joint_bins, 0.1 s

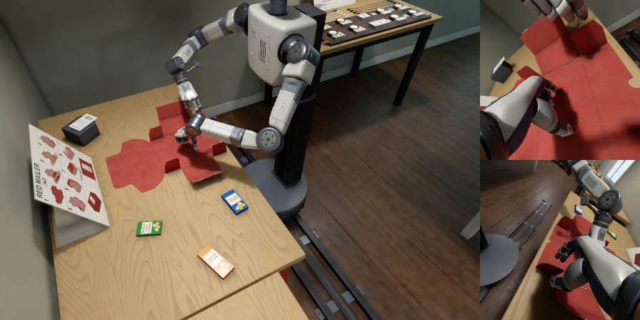R joints 39 52 -56 112 92 -67 -40, 397 -135 103, -16 4 -99, 5 100 4, 38, tips 15 18 125, 23 71 126, 6 71 125, -10 40 66, -21 39 60. L joints 41 26 -63 90 63 -56 -26, 503 9 16, 1 -1 -100, -27 96 -1, 56, tips 16 3 125, 15 -93 126, 6 -44 73, -10 -40 65, -22 -39 59. Torso joints 750. Base. Camera 803 1122 1041, -32 -63 -71, -88 47 -1

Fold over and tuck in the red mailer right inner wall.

126 125 126 125 124 130 127 84 128 127 128 129 130 128 128 129 129 128 128 128 128 128 128 128 128 128 128 128 128 128 145 128 128 128 128 128 128 128 128 128 128 128 128 129 128 127 128 128 128 128
